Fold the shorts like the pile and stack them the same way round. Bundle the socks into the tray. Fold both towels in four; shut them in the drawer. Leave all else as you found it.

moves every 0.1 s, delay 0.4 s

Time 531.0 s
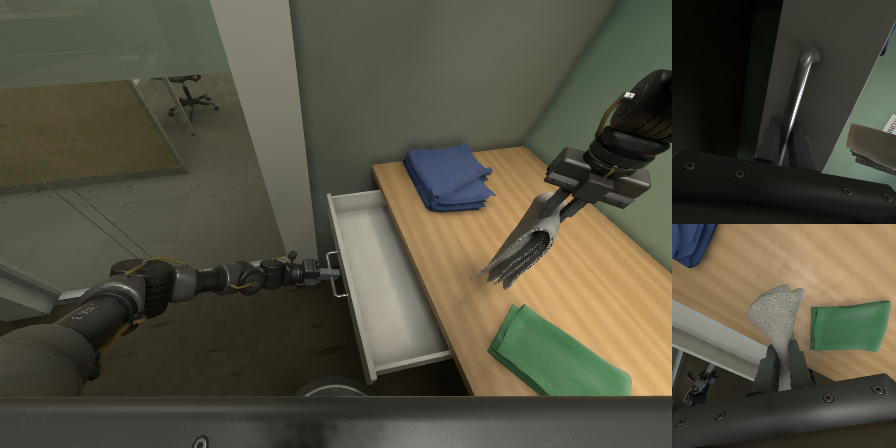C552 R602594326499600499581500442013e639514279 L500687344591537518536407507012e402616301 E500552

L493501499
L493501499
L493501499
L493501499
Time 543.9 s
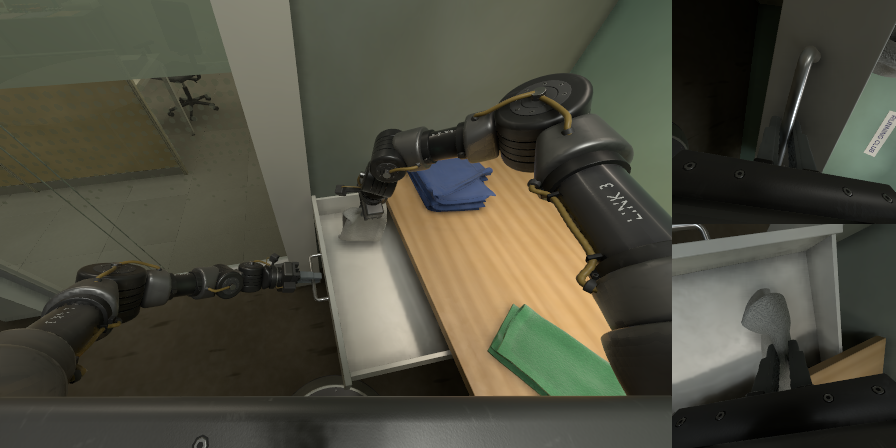C552 R520649379493593537483462591012e570550331 L486687342591537517536407507012e392613298 E500552

R502513491
R502513489502500500500e506512499
R502513488503500500500e510518498
R502513488
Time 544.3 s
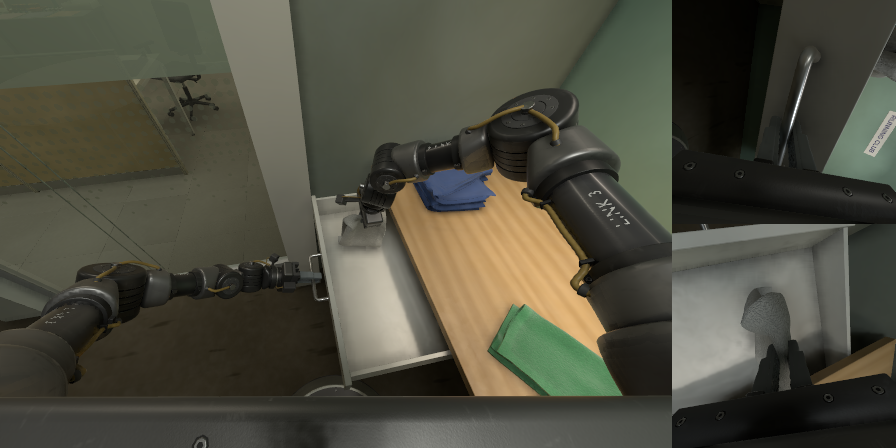C552 R521656377492592539483460590012e572554331 L486687342591537517536407507012e392613298 E500552

R502514489502500501500
R501513491502500501500
R501514491503500500500
R502513491503500500500
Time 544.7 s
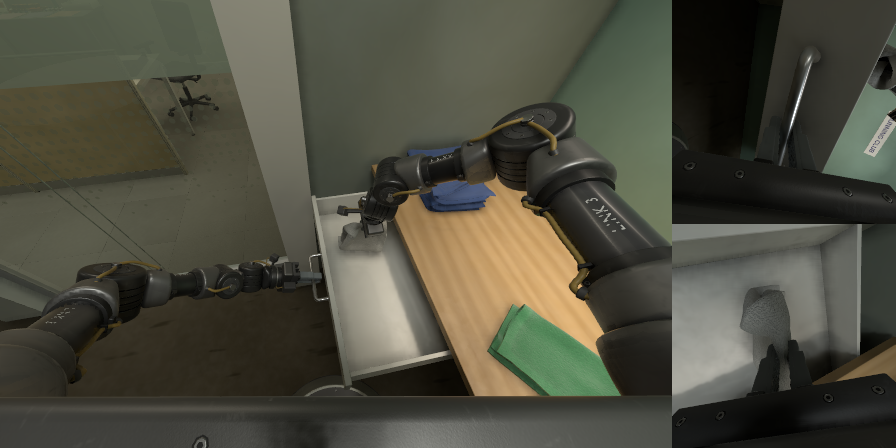C552 R522661373492590542483457589012e575560331 L486687342591537517536407507012e392613298 E500552

R502514491503500501500
R502515491
R502514492503500500500
R501514491503500500500e506518496
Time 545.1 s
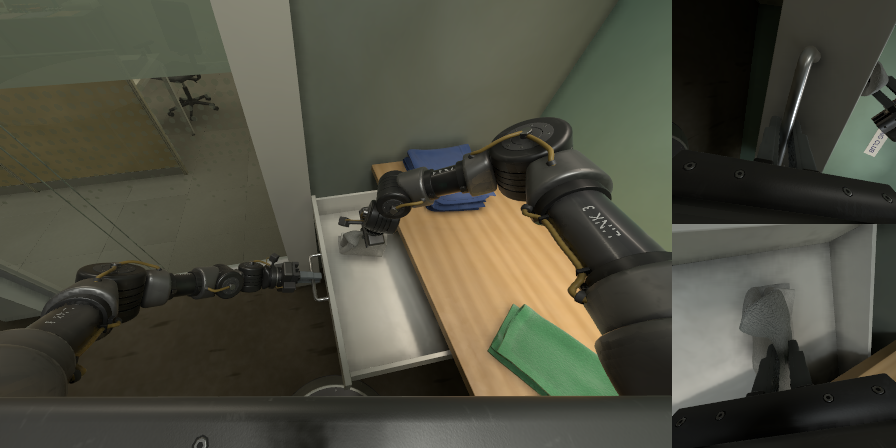C552 R522666369492589545483455588012e576564330 L486687342591537517536407507012e392613298 E500552

R501514491e510520495
R502515491502500501500e509521494
R502515492e505514496
R502515492502500500500
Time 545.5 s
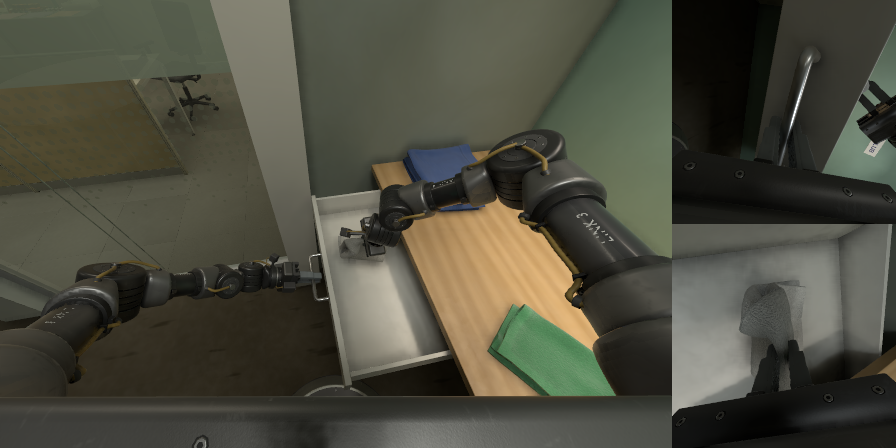C552 R523671365491588547484452586012e577569329 L486687342591537517536407507012e391613298 E500552

R501515493502500500500
R501516492502500500500
R502515493502500501500
R502515492e506516494
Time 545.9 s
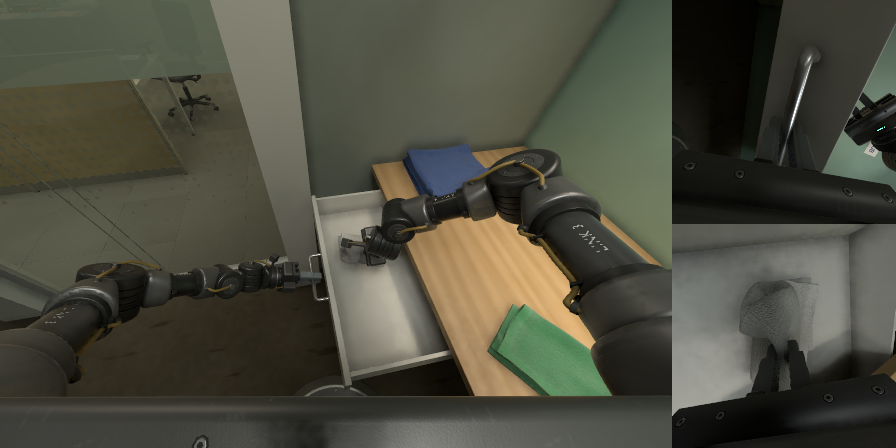C552 R524677361491587549484450585012e579576328 L485687342591537517536407507012e391613298 E500552

R502515492e509520492
R501515492502500500500e507519492
R501513494
R501510496
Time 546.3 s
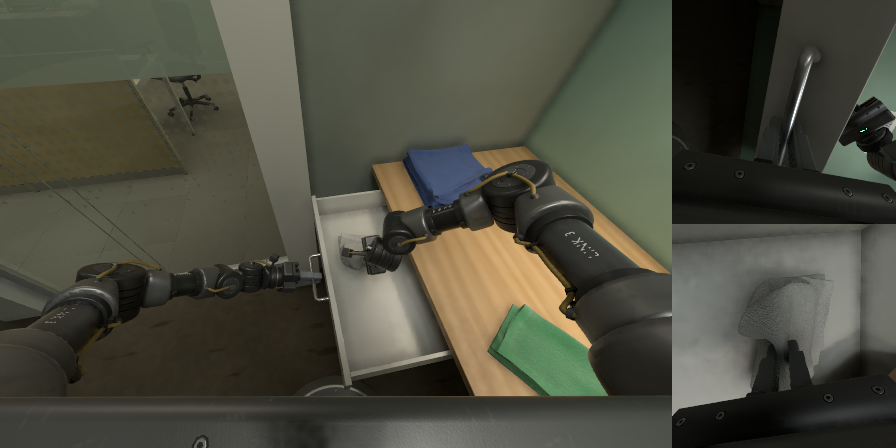C552 R524683358490586551484448584012e581581326 L486687342591537517537407507012e392613298 E500552

hold
hold
hold
R499499499
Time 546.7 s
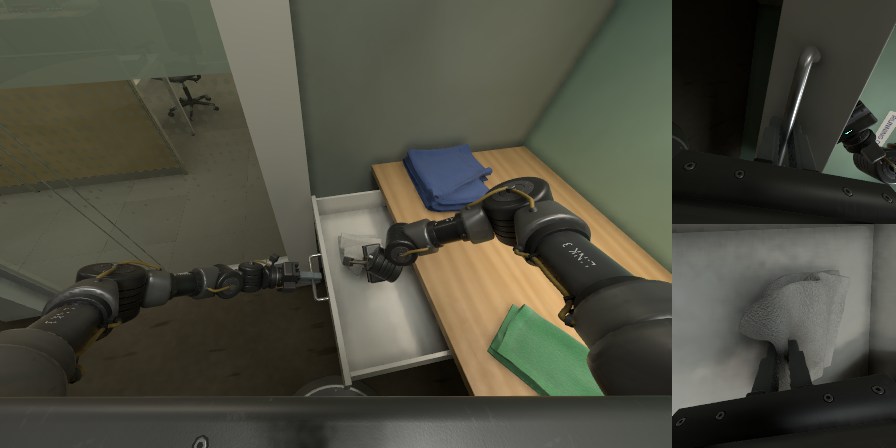C552 R525688356490585552484447583013e582587324 L486687342591537517537407507012e392613298 E500552

R498495497501500500500
R498492494
R499491493501500501500
R500493492501500501500
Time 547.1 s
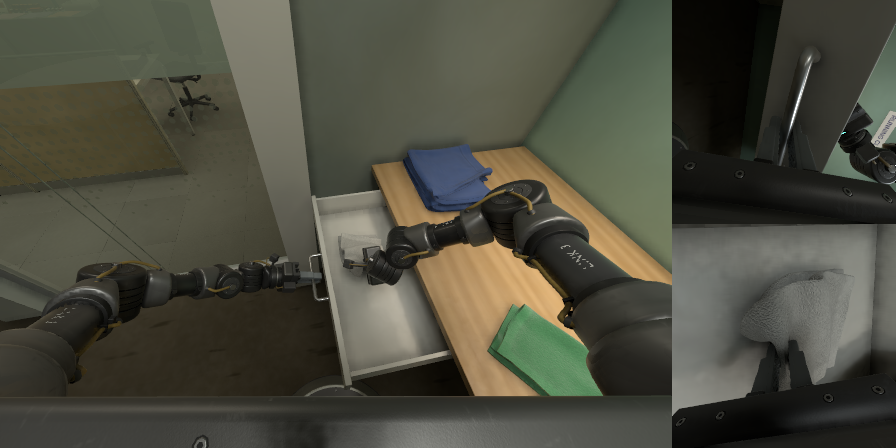C552 R525688355490585553484447583013e582587324 L486687342591537517537407507012e392613298 E500552

R501497491502500501500
R501500489503500500500
R502502489503500500500
R502503488
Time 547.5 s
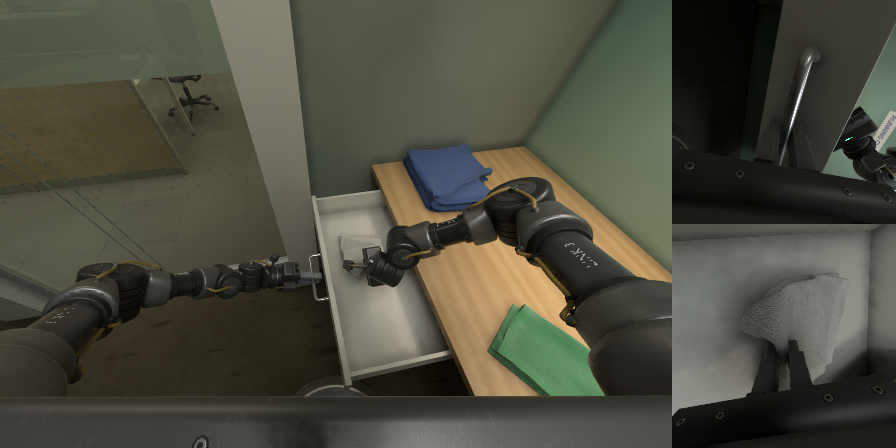C552 R525684352490584553485446583012e584585324 L486687342591537517536407507012e392613298 E500552

R502504488502500501500
R502504490503500501500
R502504492
hold
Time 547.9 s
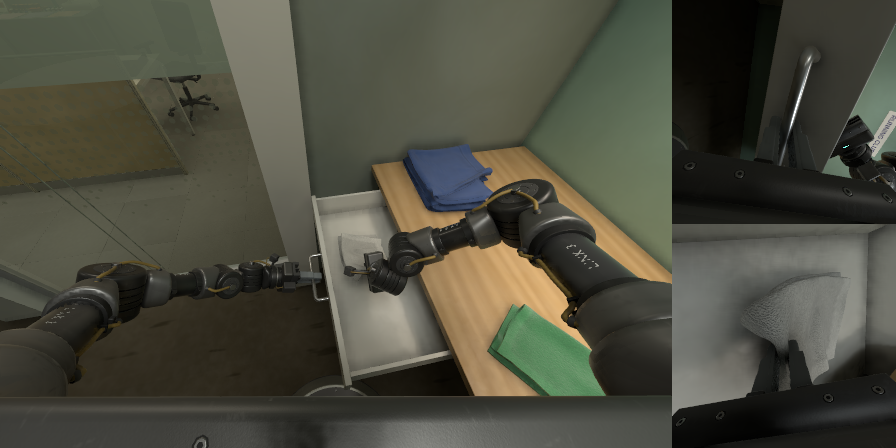C552 R525684347490582556485443581012e585587323 L486687342591537517536407507012e392613298 E500552

hold
R500501500
hold
hold
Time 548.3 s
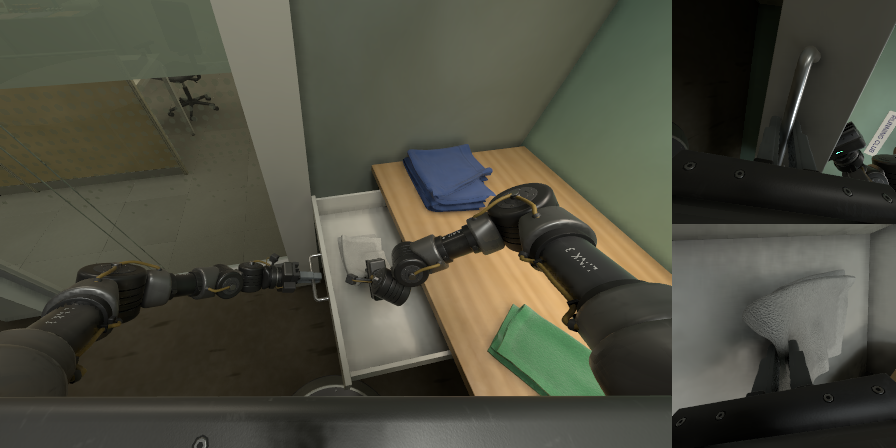C552 R526685344489581558485441580012e585588322 L486687342591537517536407507012e392613298 E500552

R499501500500502500500
R498501499500504500500
R497502498499506500500
R496503497498508500500
R496503497498509500500
R496502497498510500500
R497502497498510499500
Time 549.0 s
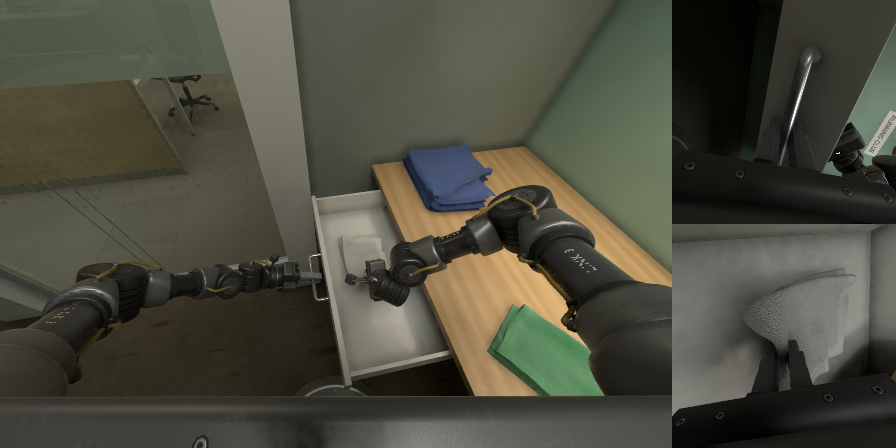C552 R525686344491581557488442580012e585591321 L486687342591537517536407507012e392613298 E500552

R497503497498510499500
R497503498498508500500
R498502498499506500500
R499501499499503500500
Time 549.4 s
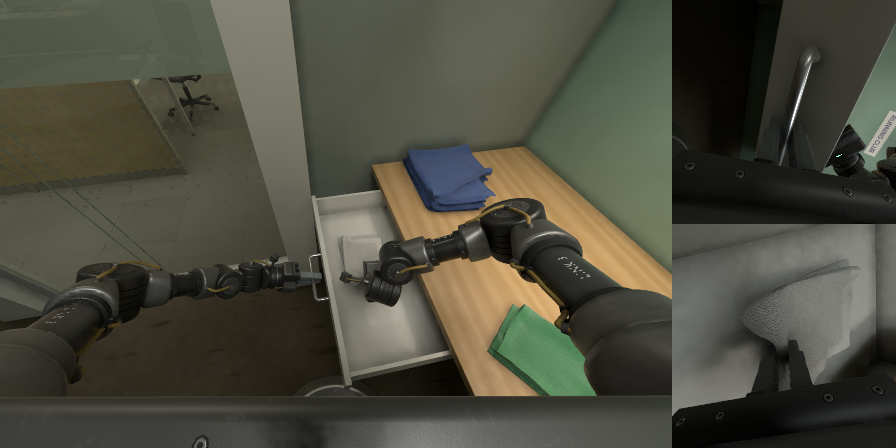C552 R524686343498583555498445583012e581597319 L486687342591537517537407507012e392613298 E500552

hold
hold
R500501500500501500500
hold
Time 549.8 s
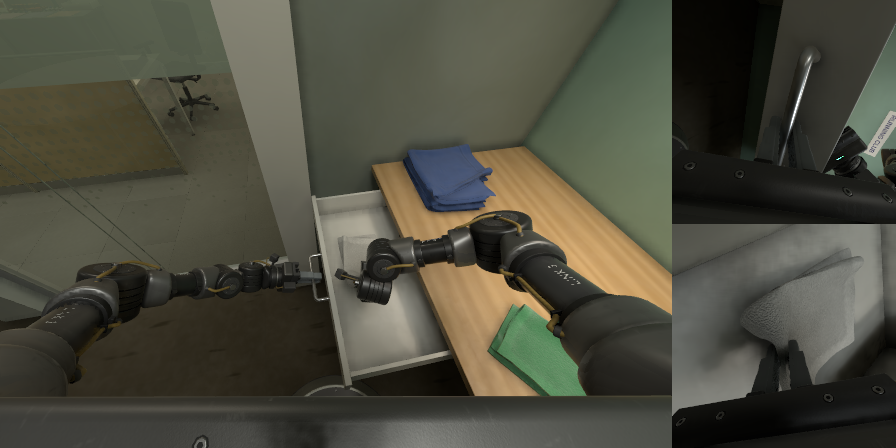C552 R523687341504584553506446584012e578601318 L486687342591537517537407507012e392613298 E500552

hold
hold
R500499499500500500510
R500496497500499500531
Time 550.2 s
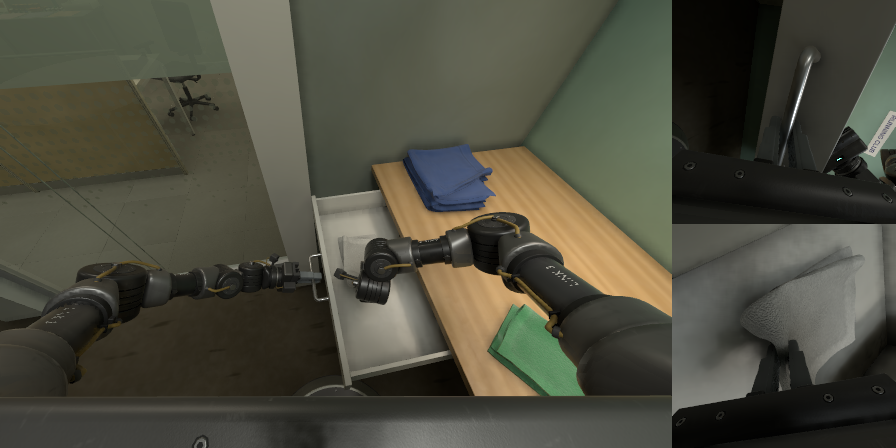C552 R523687341504585553506447584012e578601317 L486687342591537517537407507012e392613298 E500552

R500494494500498500500
R500493492500498501513
R501495490500497500500
R502496489500497500503
R502497488500496500500
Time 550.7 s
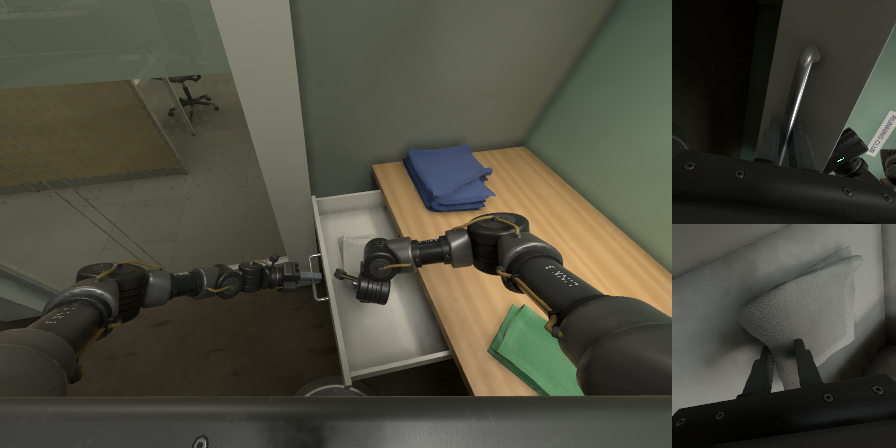C552 R523685341504585553505447584040e578601318 L486687342591537517537407507012e392613298 E500552

R502496488500496500500
R502496489499496500500
R502495490499497500500
R502494491499496500500e500495502
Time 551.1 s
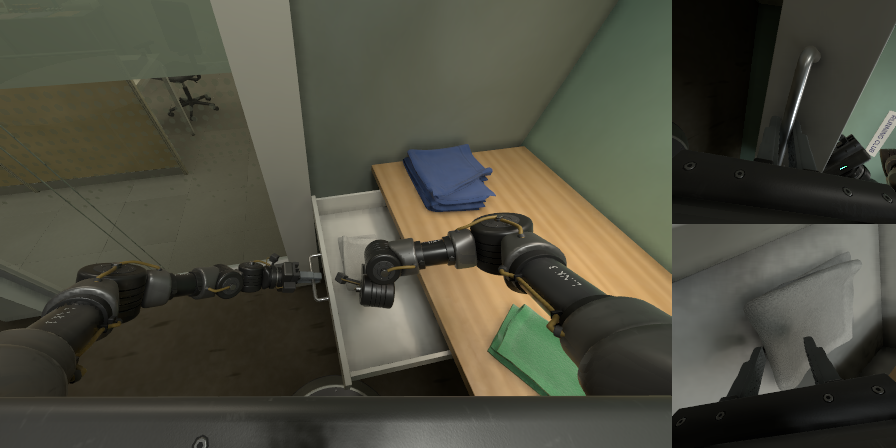C552 R523683336501585553502447585049e580601317 L486687342591537517536407507012e392613298 E500552

R503494491499496500500e498491504
R503493492499496499500e498489507
R503492491498496499500e498488507
R503491492498496500500e499487507
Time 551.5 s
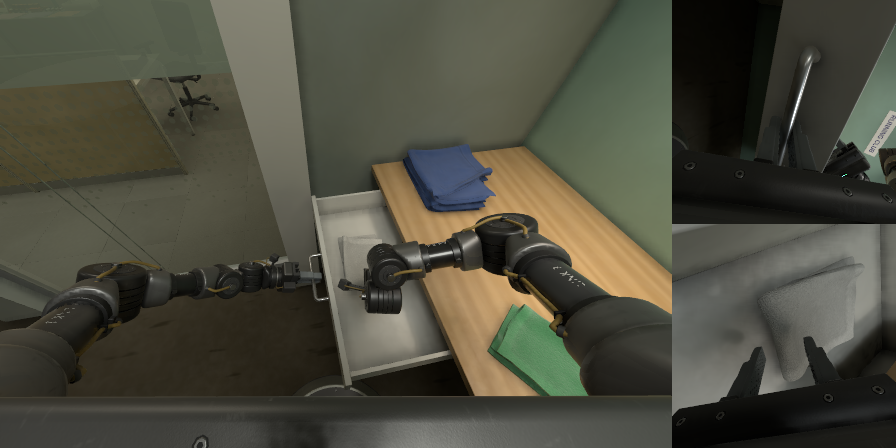C552 R524680332498585553498447585049e581600317 L486687342591537517536407507012e392613298 E500552

R504491493499496500500e500486507
R504493495499497500500e500486507
R503495496499498500500e498488506
R501498498e498494503
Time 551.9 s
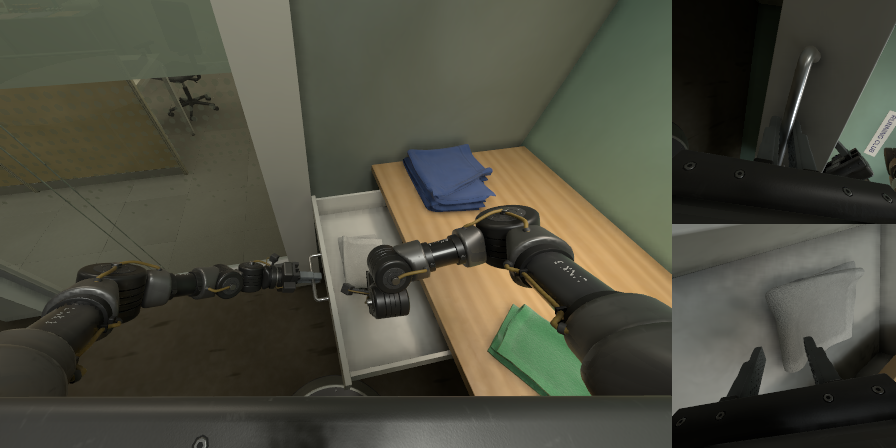C552 R525677328495586551492449586049e581595320 L486687342591537517536407507012e392613298 E500552

hold
hold
R500501500
hold
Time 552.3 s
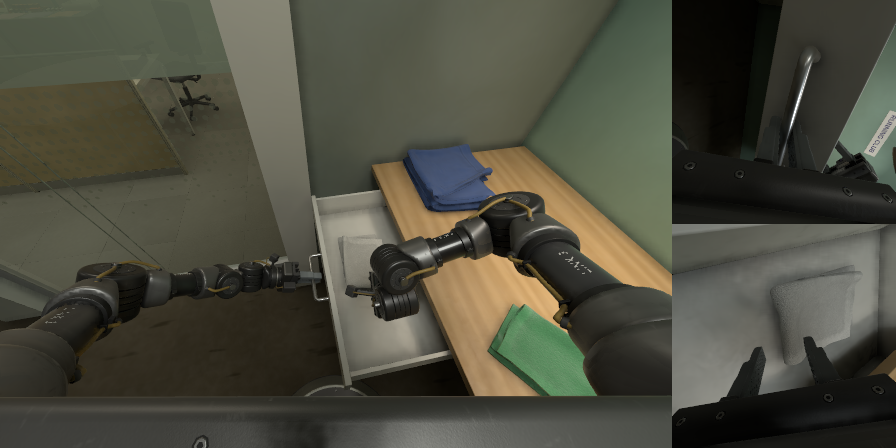C552 R527673326493587550489450586049e580591322 L486687342591537517536407507012e391613298 E500552

R501502501
R502504501
R502506502500499500500
R502506503
R503506503
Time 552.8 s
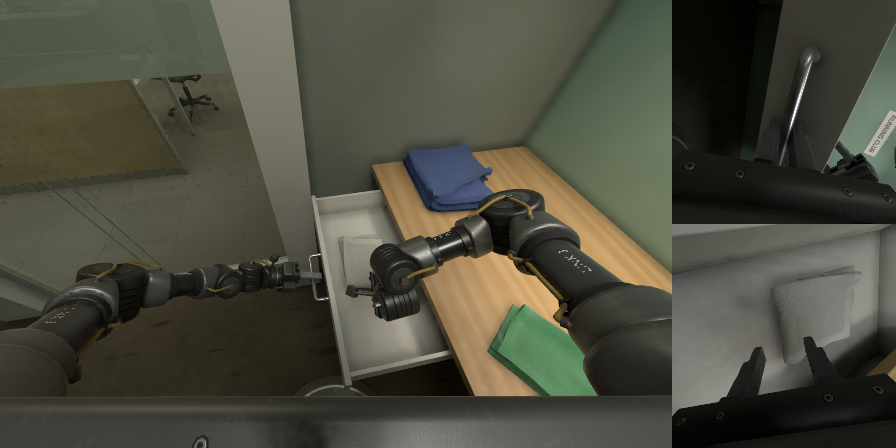C552 R527674326493587550489450586049e581591322 L486687342591537517536407507012e392613298 E500552

R503505503
R503505503500499500500
R503506503
R502506502
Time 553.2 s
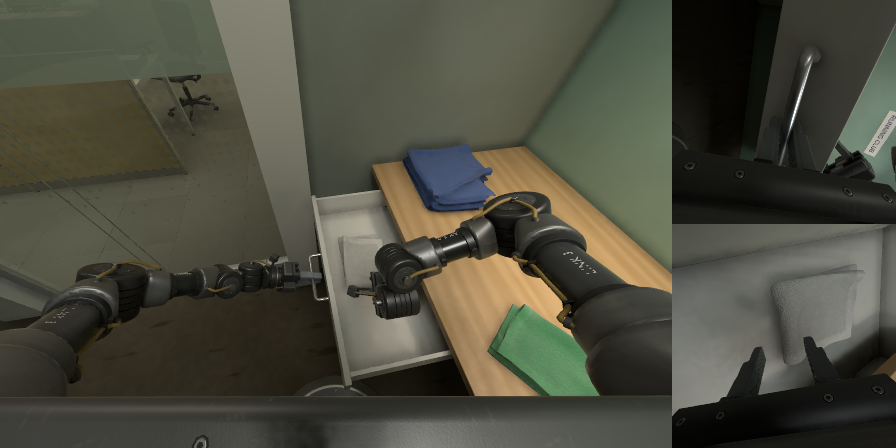C552 R527676327493587550488450586049e584592321 L486687342591537517536407507012e391613298 E500552

R502506503
R502505503500499500500
R502506503
R502506502
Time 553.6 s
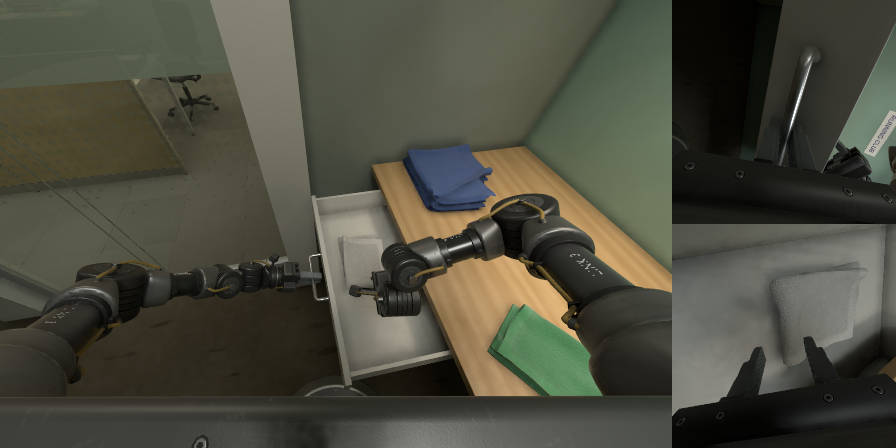C552 R529677328493587549487450586049e587592320 L486687342591537517536407507012e392613298 E500552

R502506502500499500500
R502506503
R502506504
R502506503
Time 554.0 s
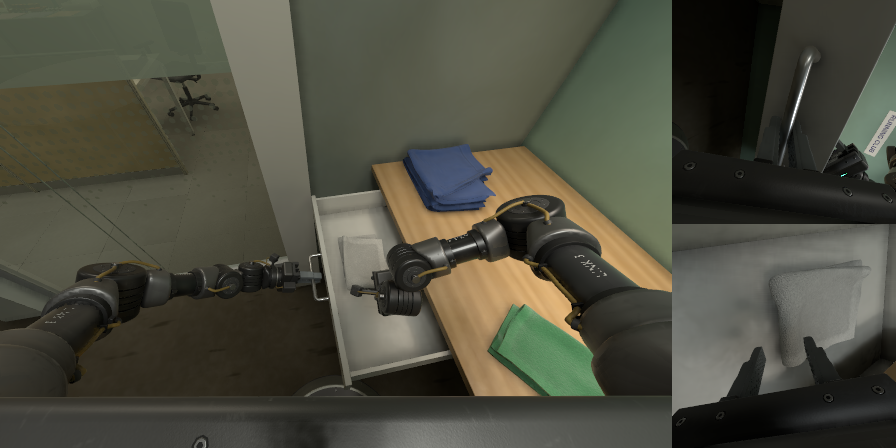C552 R530679329492587549486450585049e589592319 L486687342591537517536407507012e392613298 E500552

R501506502500499500500
R501506503
R501505503
R501505503500499501500
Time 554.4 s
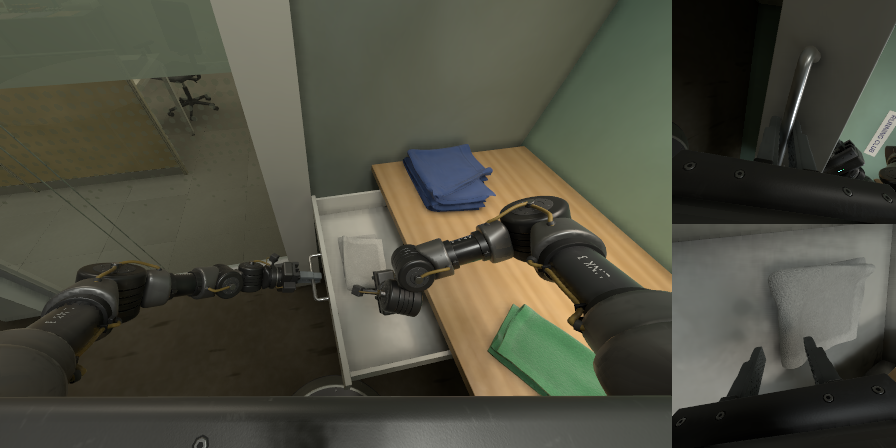C552 R530682331492587550486450585049e591592319 L486687342591537517536407507012e392613298 E500552

R501506503
R502506504500499500500
R501506504
R501506503
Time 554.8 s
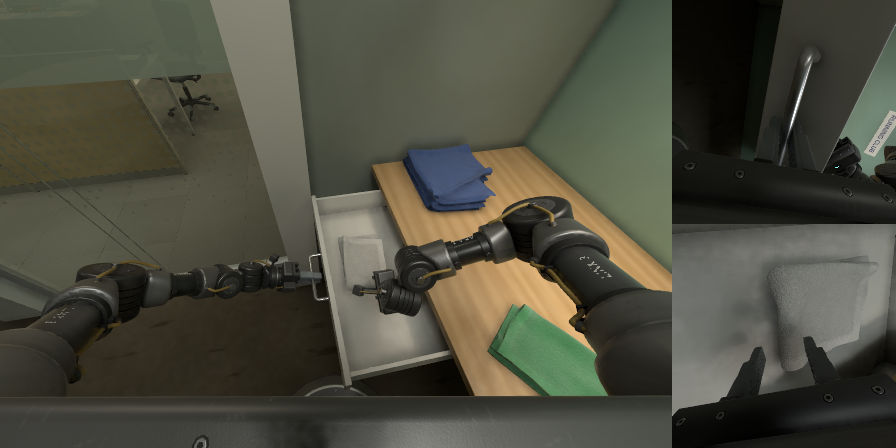C552 R531683332491586549485450585049e592592319 L486687342591537517536407507012e392613298 E500552

R501506503
R501506503
R500506504
R500506503
